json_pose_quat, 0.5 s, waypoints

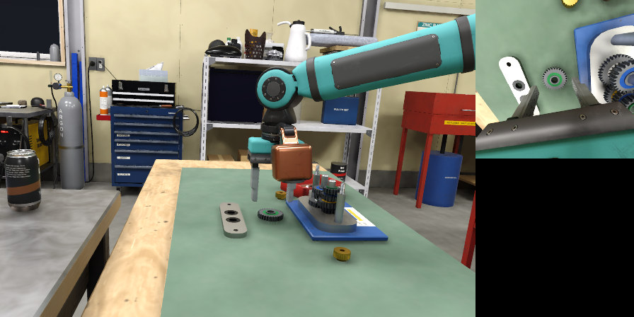R 542 -580 864, 0 0 -100, -94 33 0, 66. Camera 951 54 1098, -44 -87 -21, -90 44 5
{"arm": {"position": [0.542, -0.580, 0.864], "rotation": [0.001, -0.578, 0.816, -0.002], "gripper": 0.066}}

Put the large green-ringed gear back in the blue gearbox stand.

{"arm": {"position": [0.543, -0.581, 0.826]}}
